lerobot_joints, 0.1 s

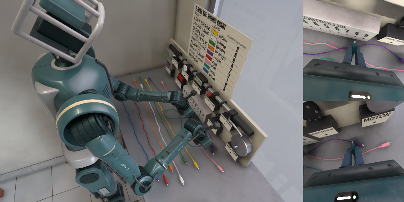R joints 19 18 -18 98 13 -78 20, 554 -225 70, 55 0 -83, 0 -100 0, 12. L joints 33 -10 -38 68 -10 -74 40, 582 -24 55, 57 1 -82, 0 -100 -1, 12. Torso joints 507. Base. Camera 87 -647 908, 26 67 -70, 93 -36 0
{"right_j1.pos": 19.4, "right_j2.pos": 18.4, "right_j3.pos": -18.2, "right_j4.pos": 97.6, "right_j5.pos": 12.6, "right_j6.pos": -78.2, "right_j7.pos": 19.9, "right_grip.pos": 11, "left_j1.pos": 33.5, "left_j2.pos": -10.4, "left_j3.pos": -37.6, "left_j4.pos": 68.3, "left_j5.pos": -9.8, "left_j6.pos": -73.9, "left_j7.pos": 40.1, "left_grip.pos": 11, "t1.pos": 507.1, "forward.pos": 0.0, "left.pos": 0.0, "turn_left.pos": 0.0}

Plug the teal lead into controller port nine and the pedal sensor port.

{"right_j1.pos": 19.3, "right_j2.pos": 18.4, "right_j3.pos": -18.2, "right_j4.pos": 97.7, "right_j5.pos": 12.6, "right_j6.pos": -78.3, "right_j7.pos": 20.0, "right_grip.pos": 0, "left_j1.pos": 34.4, "left_j2.pos": -12.0, "left_j3.pos": -37.9, "left_j4.pos": 65.3, "left_j5.pos": -10.6, "left_j6.pos": -72.8, "left_j7.pos": 41.1, "left_grip.pos": 0, "t1.pos": 507.1, "forward.pos": 0.0, "left.pos": 0.0, "turn_left.pos": 0.0}
